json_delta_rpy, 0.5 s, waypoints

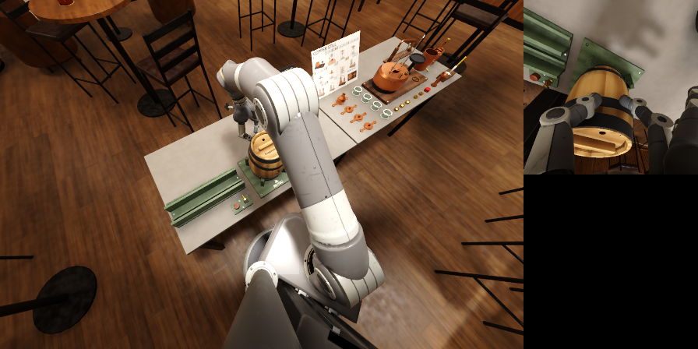R 447 479 229, -2 -26 -97, 100 -6 0, 30, tips 0 -28 176, 30 124 157, 0 25 178, -30 125 157. Base. Camera -7 186 917, 37 20 -91, 47 -88 0

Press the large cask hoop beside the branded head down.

{"arm": {"position": {"x": 0.8, "y": 2.7, "z": -18.0}, "rotation": {"roll": 0.1, "pitch": -0.2, "yaw": -0.3}, "thumb": {"thumb_x": 0.0, "thumb_y": 0.1, "thumb_z": 0.1}, "index": {"index_x": 0.0, "index_y": 0.6, "index_z": 0.2}, "middle": {"middle_x": 0.0, "middle_y": -0.1, "middle_z": 0.3}, "ring": {"ring_x": 0.0, "ring_y": -0.3, "ring_z": -0.4}}, "base": {"forward": -0.1, "left": 0.0, "turn_left": 0.0}}
